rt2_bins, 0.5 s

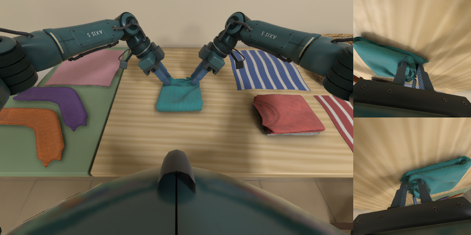R 593 -68 34, -6 54 -84, -100 3 9, 28. L 588 34 35, -7 -53 -84, 100 -3 -6, 28. Base. Head 0 52. Camera 104 0 424, 62 0 -79, 0 -100 0

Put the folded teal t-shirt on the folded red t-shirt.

0 142 128 127 128 104 129 191 142 128 127 129 104 128 191 128 128 128 128 128
